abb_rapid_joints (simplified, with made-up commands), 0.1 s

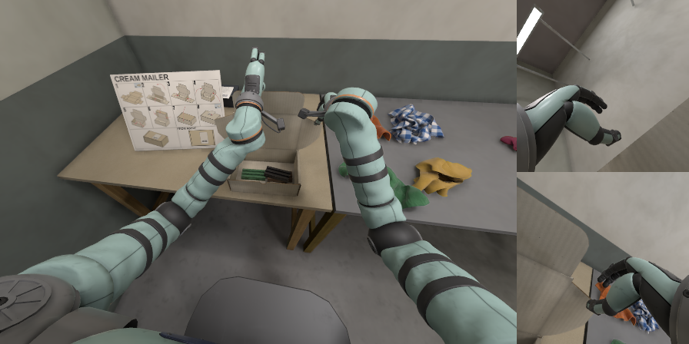R joints 54 11 -15 102 29 -104 77, 632 -81 230, 41 17 -90, 90 -20 38, 35, tips 13 15 104, 18 63 105, 4 63 105. L joints 47 15 -23 106 -35 -56 74, 640 98 348, 97 4 -24, -23 -3 -97, 44, tips 13 -11 104, 17 -67 105, 4 -68 105. Torso joints 216. Base. Head 10 44. Camera 155 14 550, 59 13 -80, 17 -98 -3
T_ROB_R: MoveAbsJ [54.4,10.8,-15.1,101.8,28.6,-103.7,77.0], v10, fine, tool0;
T_ROB_R: g_MoveTo 35.2;
T_ROB_R: Set_thumb [12.9,15.5,104.3];
T_ROB_R: Set_index [18.1,63.0,105.4];
T_ROB_R: Set_middle [3.5,63.4,105.2];
T_ROB_L: MoveAbsJ [47.3,14.9,-22.9,106.0,-35.3,-55.8,73.6], v10, fine, tool0;
T_ROB_L: g_MoveTo 43.8;
T_ROB_L: Set_thumb [12.8,-11.0,104.5];
T_ROB_L: Set_index [17.4,-67.0,104.9];
T_ROB_L: Set_middle [3.7,-67.8,105.0];
Set_torso [216.2];
Set_base [0.0,0.0,0.0];
Set_head [10.0,43.9];

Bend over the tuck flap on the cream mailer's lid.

T_ROB_R: MoveAbsJ [54.4,10.8,-15.1,102.0,28.6,-103.9,77.0], v10, fine, tool0;
T_ROB_R: Set_thumb [12.9,14.9,104.1];
T_ROB_R: Set_index [18.0,62.7,105.2];
T_ROB_R: Set_middle [3.5,63.1,105.7];
T_ROB_L: MoveAbsJ [47.9,15.2,-23.6,102.3,-43.0,-52.6,78.2], v150, fine, tool0;
T_ROB_L: g_MoveTo 44.0;
T_ROB_L: Set_thumb [12.9,-10.7,104.5];
T_ROB_L: Set_index [17.3,-67.1,104.9];
